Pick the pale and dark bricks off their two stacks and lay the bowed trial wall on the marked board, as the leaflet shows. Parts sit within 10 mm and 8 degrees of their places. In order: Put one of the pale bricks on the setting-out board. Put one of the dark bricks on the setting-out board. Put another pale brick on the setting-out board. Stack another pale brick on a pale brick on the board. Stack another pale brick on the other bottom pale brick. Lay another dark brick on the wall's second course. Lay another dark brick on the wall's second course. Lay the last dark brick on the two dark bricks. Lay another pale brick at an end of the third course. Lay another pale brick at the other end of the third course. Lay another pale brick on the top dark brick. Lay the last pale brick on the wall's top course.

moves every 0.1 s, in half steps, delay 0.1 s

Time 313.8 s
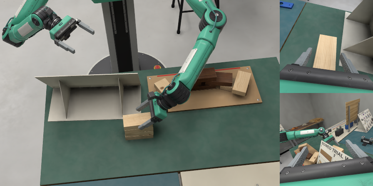C552 R431788536581515443442503419110e331842609 L479854486426567493490500600075e560803572

L491510503
L499502502
hold
hold
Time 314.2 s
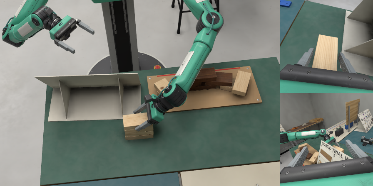C552 R431787536581515443442503419110e331842609 L477856486426567494491499600074e559803572

L501498503498500499474
hold
hold
hold
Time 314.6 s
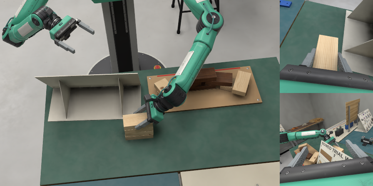C552 R431787536581515443442503419110e331842609 L477856486426567493491500600060e559803572

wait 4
L505496503
hold
hold
hold
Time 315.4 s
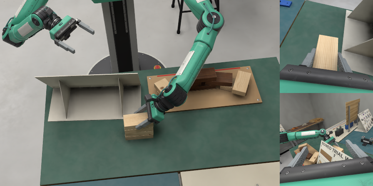C552 R431787536581515443442503419110e331842609 L477856486427567493491500600060e560803572

L508482503
L516466501500498500500
L532456500499490502500
L542456502501480503500
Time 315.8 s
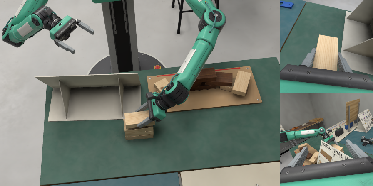C552 R431787536581515443442503418110e331842609 L480851486427567491488500599060e564801573

L552458501502472501500
L557462502500466500500
L558466503500462500500
L560468504499462502500
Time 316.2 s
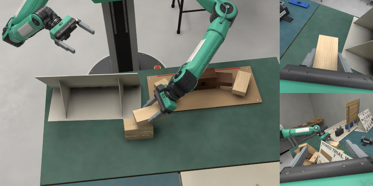C552 R431787536581515443442503418110e331842609 L492844486431567474465500594060e577795580

L560470507500462500500
L561474510500462500500
L560474511500462500500
L563478513500462500500e543456533
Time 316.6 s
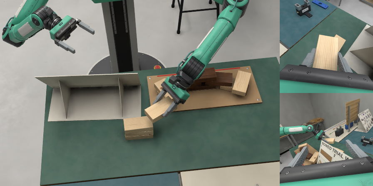C552 R431787536581515443442503418110e331842609 L506838488443567453437500578060e589787589

L562480515502462501500e538456533
L564480516502462501500
L563484518500462500500
L563486521500462500500
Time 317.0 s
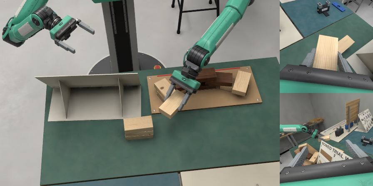C552 R431787536581515443442503418110e331842609 L520835491458567439418500557060e597779597

L562488522500462500500
L564490523502462501500
L563490525502462501500
L562490527500462500500
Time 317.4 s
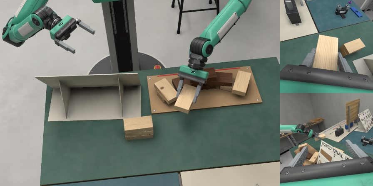C552 R431787536581515443442503418110e331842609 L532833495473568431406499535060e603779605

L562494530501462498500e519504532
L564496531501460498500e515502527
L561496531500462500500e514502526
L558498532500462500500
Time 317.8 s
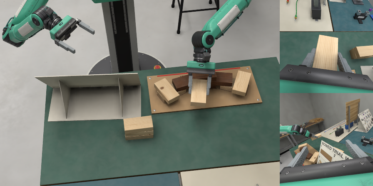C552 R431787536581515443442503418110e331842608 L545832501494568427400500508060e607780612

L560500536500462500500
L558502539500462500500
L558504539501462498500
L556504538501462498500
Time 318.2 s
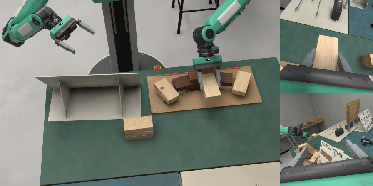C552 R431787536581515443442503418110e331842608 L559833510517568429403500476060e610781618

L555506540500462500500
L553508543500462500500e506498513
L554510546501462498500
L554510546501460498500
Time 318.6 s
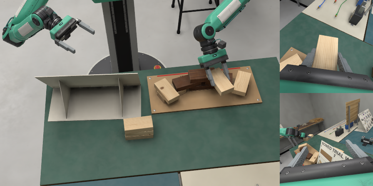C552 R431787536581515443442503418110e331842609 L569834517534568435411500454060e611781622

L550514548500460500500
L547516548500462500500
L546518550501462498500
L544520549501462498500
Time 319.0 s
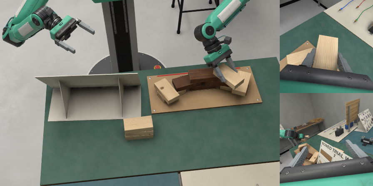C552 R431787536581515443442503418110e331842609 L581839529553568449431500428060e612783625

L541524549500460500500
L539528550500462500500
L534534549501464498500
L529536546501468498500e498508496
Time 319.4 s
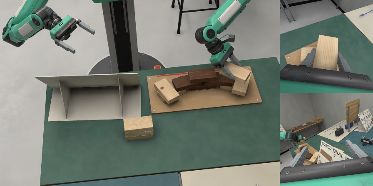C552 R431787536581515443442503418110e331842609 L589845538564568463450500413060e612786627

L517534533500474500500
L508526520500482500500
L502516511502490501500
hold
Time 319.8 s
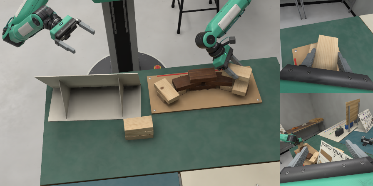C552 R431787536581515443442503419110e331842608 L591851542568568473463501407060e612787625

hold
hold
L499496502498500499500
L499498502
L501510503
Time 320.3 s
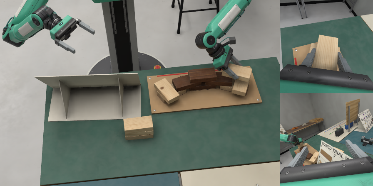C552 R431787536581515443442503419110e331842608 L591851543568568473463500407060e612787626

L502522501498498499500
L502532501
L500534500
L498530503
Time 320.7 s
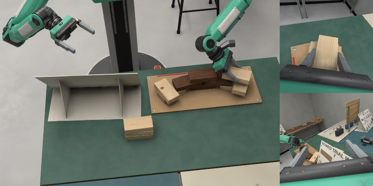C552 R431787536581515443442503419110e331842608 L592858542569567473464500407060e611790624

L498518503
L499508502
L499504502500500500520
L499500502
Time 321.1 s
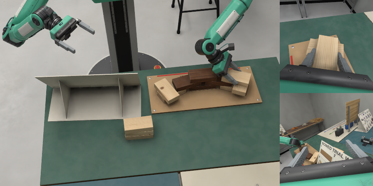C552 R431787536581515443442503419110e331842608 L592860542569567473464500407061e610791624

hold
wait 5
L497498501
hold
hold
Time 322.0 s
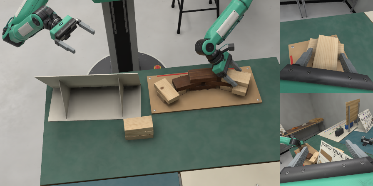C552 R431787536581515443442503419110e331842608 L591860542569567473464500407080e610791624

hold
L492482502500500500510
L486464500500502500500
L479452491498506499500
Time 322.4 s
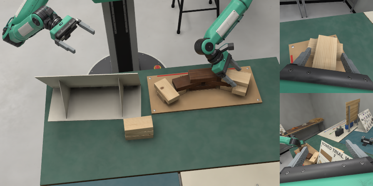C552 R431787536581515443442503419110e331842608 L589856542569567472463500407090e610791624

L477448480500510500500
L473448468500518500500e499480487
L472452462500528500500e499478490
L470456458500534500500
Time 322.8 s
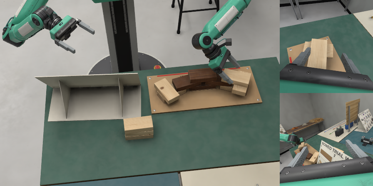C552 R431788536581515443442503419110e331842608 L584846535563567462448500414090e610787622

L468458457500538500500
L466460453498540499500
L465464452498540499500
L462466453500540500500
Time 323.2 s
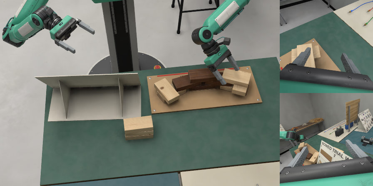C552 R431787536581515443442503419110e331842608 L578839526552567447429500430090e611784622

L459468453500540500500
L456470454499540502500
L455472456499540502500e494486487
L452474456498540499500e494486484
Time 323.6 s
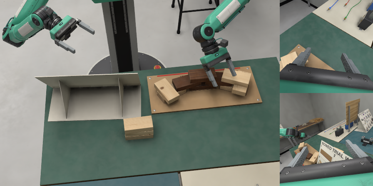C552 R431787536581515443442503419110e331842608 L568833514532567433410500457090e611781621

L450476457498540499500e494492484
L449482458500538500500e492496480
L449482458499538502500e492494480
L445484460499540502500e490490476
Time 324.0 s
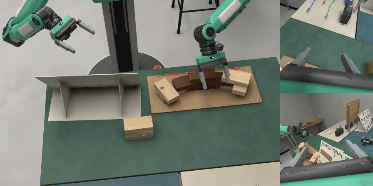C552 R431787536581515443442503419110e331842609 L557829505512567427401500484090e609780617

L442488464500540500500
L441490465500540500500
L441492465499540502500
L439494469497540501500
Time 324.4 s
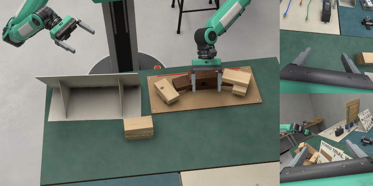C552 R431787536581515443442503419110e331842608 L546828498493567426400500510090e607778611

L440498472498540499500
L438500473500540500500e476492460
L437502475500540500500e475490459
L435506478500540500500e473490458
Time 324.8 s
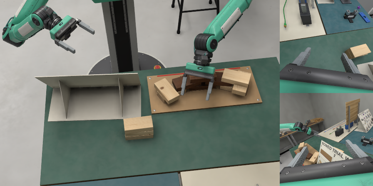C552 R431787536581515443442503419110e331841609 L532829491470567433409500541090e602777604

L436510481499540502500
L437510482497538501500
L437514487498538499500
L438518492500540500500
